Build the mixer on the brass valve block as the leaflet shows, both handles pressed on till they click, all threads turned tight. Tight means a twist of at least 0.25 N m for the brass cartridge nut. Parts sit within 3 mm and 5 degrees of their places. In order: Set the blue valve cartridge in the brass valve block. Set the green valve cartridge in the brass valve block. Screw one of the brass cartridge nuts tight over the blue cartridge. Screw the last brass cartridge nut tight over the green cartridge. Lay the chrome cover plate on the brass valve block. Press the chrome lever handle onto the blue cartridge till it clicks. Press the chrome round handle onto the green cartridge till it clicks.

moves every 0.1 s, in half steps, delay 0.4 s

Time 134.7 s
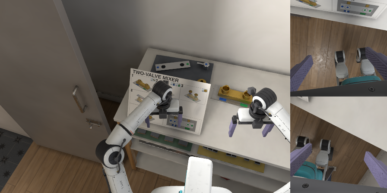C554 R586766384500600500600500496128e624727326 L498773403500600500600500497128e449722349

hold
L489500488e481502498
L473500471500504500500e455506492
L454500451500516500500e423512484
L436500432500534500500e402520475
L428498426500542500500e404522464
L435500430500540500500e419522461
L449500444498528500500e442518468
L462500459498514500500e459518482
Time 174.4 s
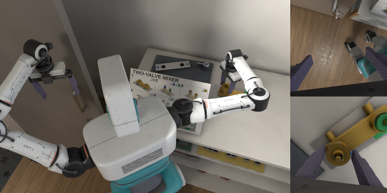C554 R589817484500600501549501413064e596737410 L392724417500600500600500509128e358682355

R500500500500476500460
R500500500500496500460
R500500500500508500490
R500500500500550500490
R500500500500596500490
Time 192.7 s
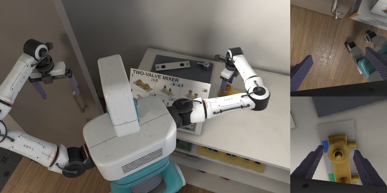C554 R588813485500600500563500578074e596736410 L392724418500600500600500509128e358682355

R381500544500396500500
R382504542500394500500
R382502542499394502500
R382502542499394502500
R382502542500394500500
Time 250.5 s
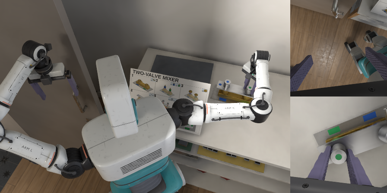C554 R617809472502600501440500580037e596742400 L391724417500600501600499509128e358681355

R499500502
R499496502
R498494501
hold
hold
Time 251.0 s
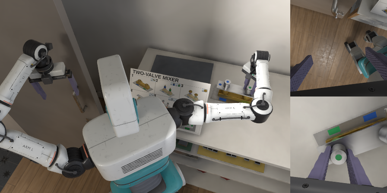C554 R617809472501600501440500580037e596742399 L391724417500600500600500509128e358681355

hold
R498498499500500500500
hold
hold
hold
R500498500
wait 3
R500500500500500500521
hold
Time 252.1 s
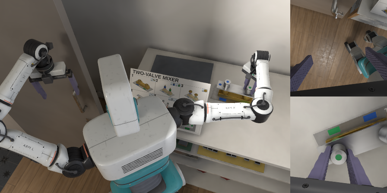C554 R617809472501600501440500580037e596742399 L392724418500600500600500509128e358681355

hold
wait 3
R498494499
R498468499499500502500
R493440496499500502540
R475416483499500502540
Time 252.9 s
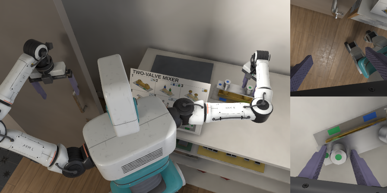C554 R617809473501600501440500580058e596742399 L392724418500600500600500509128e358681355

R457406466500500500540e497470470
R445418457498500499540e495448455
R441438456498500501536e491438454
R449458464e490448460
R465474474e491462473
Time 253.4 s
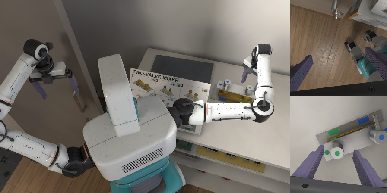C554 R613794470500600501440499580081e596740398 L392724418500600500600500509128e358681355

R483488487e495480488
hold
hold
R500502500500500500500
hold
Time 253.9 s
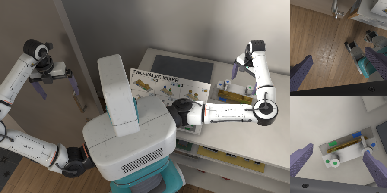C554 R601781461501600500440500580128e594726387 L392724417500600500600500509128e358681355

hold
hold
hold
hold
hold
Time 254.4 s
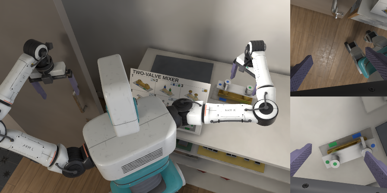C554 R600781461500600500440500580128e594726387 L392724418500600500600500509128e358681355

hold
hold
hold
hold
hold
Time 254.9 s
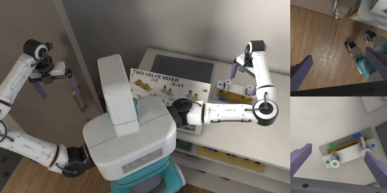C554 R600781461500600500440500580128e594726387 L392724417500600500600500509128e358681355

hold
hold
hold
hold
hold
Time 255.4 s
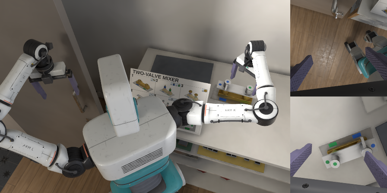C554 R600781461500600500440500580128e594726387 L392724418500600500600500509128e358681355

done
